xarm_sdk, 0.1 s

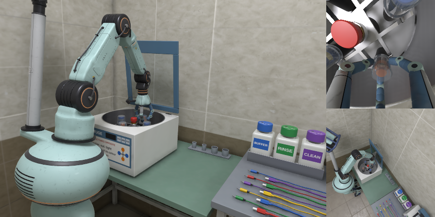R 464 49 897, 4 -2 -100, 89 46 2, 41, tips 0 -25 146, 26 15 146, -26 14 145. Base. Camera -602 -761 1296, 82 52 -24, 54 -84 4
arm.set_servo_cartesian([463.6, 49.4, 897.2, 178.7, 2.1, 117.2])
arm.set_gripper_position(242)
arm.move_thumb(0.0, -25.3, 145.9)
arm.move_index(25.9, 14.7, 145.8)
arm.move_middle(-26.1, 14.1, 145.3)
base.move(0.0, 0.0, 0.0)

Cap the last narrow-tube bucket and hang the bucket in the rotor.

arm.set_servo_cartesian([463.2, 49.3, 913.5, 178.6, 2.2, 116.7])
arm.set_gripper_position(329)
arm.move_thumb(0.0, -35.9, 146.4)
arm.move_index(32.4, 18.2, 146.3)
arm.move_middle(-32.5, 18.7, 145.8)
base.move(0.1, -0.1, 0.0)
